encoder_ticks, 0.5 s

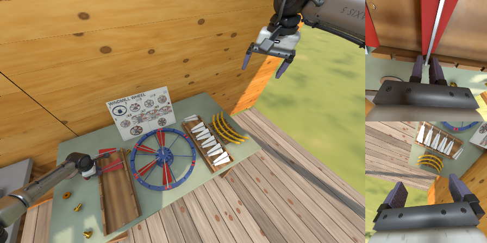R joints 128 30 -123 64 -57 96 -121, 616 -287 605, 0 0 -100, 55 83 -1, 94. L joints 50 56 -81 69 78 -60 128, 497 490 46, 0 0 -100, -91 -41 0, 18. Torso joints 484. Base. Head -3 52. Camera 235 -4 821, 62 -4 -78, -6 -100 0
3507,2394,654,2774,1403,3136,671,94,2618,2689,1127,2832,2932,1368,3509,18,484,0,0,2048,2011,2634

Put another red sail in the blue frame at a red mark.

3508,2395,654,2775,1403,3137,672,94,2614,2685,1128,2826,2931,1373,3506,0,484,0,0,2048,2011,2634
